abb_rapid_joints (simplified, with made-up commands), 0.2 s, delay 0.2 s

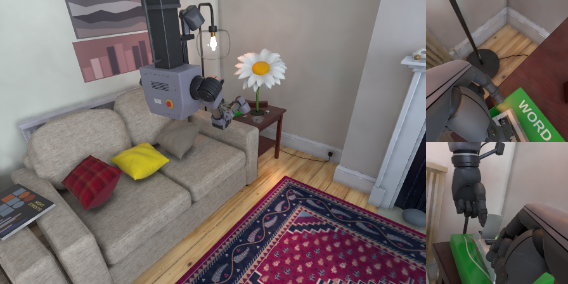R joints 30 -12 70 52 -56 -37, 655 34 546, 14 67 -73, 75 41 53, 0, tips 21 44 80, 20 43 123, 5 44 75, -11 40 66, -27 38 60. L joints 56 -9 40 -7 -77 77, 729 155 561, 6 -56 -82, -46 -75 48, 19, tips 15 -23 124, 23 -71 125, 5 -43 74, -11 -40 66, -27 -38 59. Torso joints 263. Base. Camera -938 -936 1315, 70 51 -50, 56 -82 -5
T_ROB_R: MoveAbsJ [30.3,-12.3,70.2,52.0,-56.0,-37.5], v10, fine, tool0;
T_ROB_R: g_MoveTo 0.0;
T_ROB_R: Set_thumb [21.0,44.3,80.4];
T_ROB_R: Set_index [20.1,43.2,122.7];
T_ROB_R: Set_middle [5.0,43.7,74.7];
T_ROB_R: Set_ring [-11.3,39.6,66.3];
T_ROB_R: Set_little [-27.0,37.6,59.6];
T_ROB_L: MoveAbsJ [55.9,-9.0,40.1,-7.4,-77.4,76.9], v10, fine, tool0;
T_ROB_L: g_MoveTo 19.4;
T_ROB_L: Set_thumb [15.1,-22.8,123.8];
T_ROB_L: Set_index [22.6,-71.0,125.2];
T_ROB_L: Set_middle [5.0,-43.3,74.1];
T_ROB_L: Set_ring [-11.3,-40.5,65.6];
T_ROB_L: Set_little [-27.1,-37.7,59.5];
Set_torso [263.1];
Set_base [0.0,0.0,0.0];

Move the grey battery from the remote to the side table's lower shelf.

T_ROB_R: MoveAbsJ [29.6,-12.4,69.3,51.6,-55.6,-38.4], v60, fine, tool0;
T_ROB_R: Set_thumb [21.0,43.7,80.3];
T_ROB_R: Set_index [19.1,33.4,117.9];
T_ROB_R: Set_middle [5.0,43.2,75.4];
T_ROB_R: Set_ring [-11.5,39.3,67.0];
T_ROB_R: Set_little [-26.9,37.8,59.8];
T_ROB_L: MoveAbsJ [52.5,-9.8,47.3,-8.7,-76.5,60.0], v150, fine, tool0;
T_ROB_L: g_MoveTo 1.2;
T_ROB_L: Set_thumb [16.2,-39.4,120.8];
T_ROB_L: Set_index [21.5,-54.6,121.1];
T_ROB_L: Set_middle [5.0,-43.9,71.0];
T_ROB_L: Set_ring [-11.4,-40.4,63.6];
T_ROB_L: Set_little [-27.1,-37.7,57.5];
Set_torso [262.2];
Set_base [-0.2,0.0,0.0];
